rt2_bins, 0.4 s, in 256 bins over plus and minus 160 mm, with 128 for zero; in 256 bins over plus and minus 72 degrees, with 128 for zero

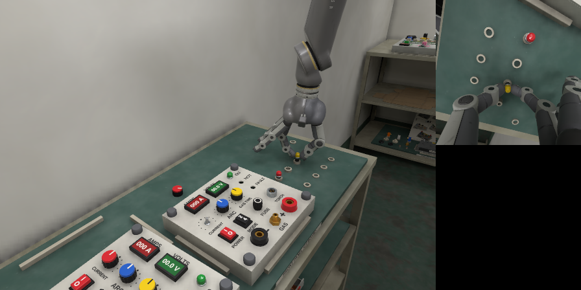R 521 -206 53, 5 2 -100, 93 35 5, 10, tips 0 -19 176, 30 116 165, 0 14 178, -30 116 165. Base. Camera 179 510 501, 60 -65 -48, -75 -66 -5

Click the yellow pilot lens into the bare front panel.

0 134 166 161 128 128 98 255 128 129 128 128 124 131 128 128 128 128 124 131 128 128 128
